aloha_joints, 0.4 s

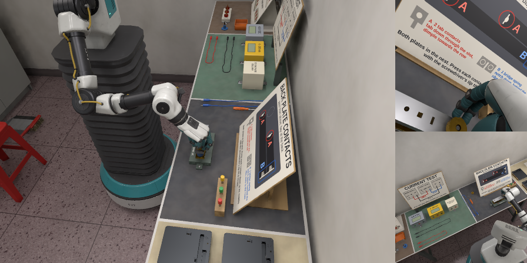R joints 9 37 98 30 -69 14, 486 -436 91, -1 0 -100, 99 -14 -1, 22, tips 15 29 124, 24 65 125, 6 66 125, -10 40 59, -21 40 54. Torso joints 394. Base. Camera 624 -1134 877, -14 69 -71, 99 15 -5
[0.148, 0.648, 1.715, 0.520, -1.198, 0.237, 0.23, 0.015, 0.029, 0.124, 0.024, 0.065, 0.125, 0.006, 0.066, 0.125, -0.010, 0.040, 0.059, -0.021, 0.040, 0.054, 0.394, 0.000, 0.000, 0.000]

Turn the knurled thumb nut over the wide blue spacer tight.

[0.304, 0.341, 1.581, -0.200, -1.515, 0.955, 0.08, 0.016, 0.038, 0.122, 0.023, 0.062, 0.124, 0.006, 0.060, 0.123, -0.010, 0.041, 0.056, -0.021, 0.041, 0.051, 0.394, 0.000, 0.000, 0.000]
